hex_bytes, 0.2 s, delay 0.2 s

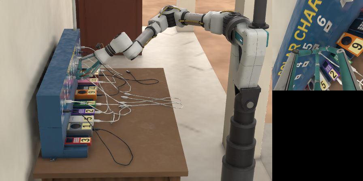R -295 845 2097, -79 62 -3, 62 79 2, 5, tips 0 -1 195, 11 5 198, -12 6 198. Base. Camera 1052, 0 40 91, 100 0 0

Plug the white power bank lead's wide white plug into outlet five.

8037EF7FB79B810818F1880080080080080080080E7FF7FF800800800
